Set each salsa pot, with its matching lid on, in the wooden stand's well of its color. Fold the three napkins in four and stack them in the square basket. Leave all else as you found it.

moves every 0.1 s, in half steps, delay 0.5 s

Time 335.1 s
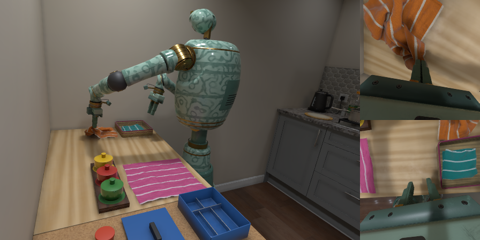C516 R463589570474595483444500583033e523563629 L382612553490599505562510422002e431533498

hold
hold
hold
L507488495502494502500
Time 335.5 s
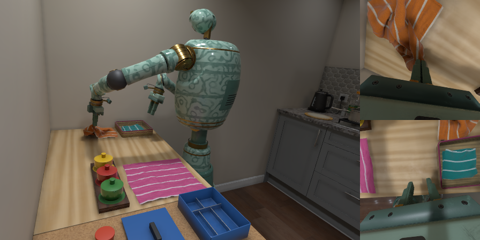C516 R463589570474595483444500583033e523563629 L383609552488599505565512425002e431532495

L512474492504486503500
L514460486505480505500
L517452483505476505500
L519450481505476505500
L521448483505476505500
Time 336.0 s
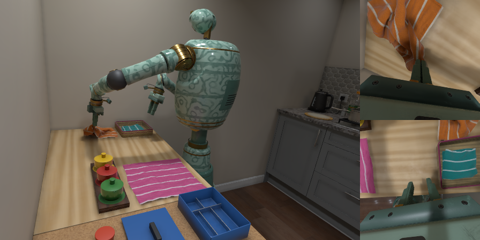C516 R463589570474595483444500583033e523563629 L383609552488599505565512425002e431532495

L521448483505474505500
L519450483507474505500
L521450481507476505500
L523448482508476503500
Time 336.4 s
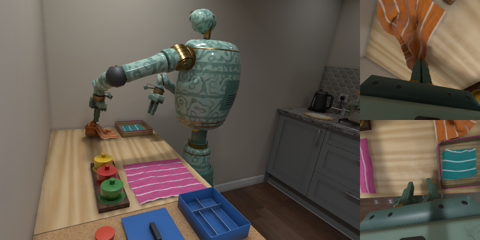C516 R463589570474595483444500583033e523563629 L387600549483598507576517437002e433527488

L523448482508478503500
L523450484508480503500
L523452482508480503500
L523452482508480503500
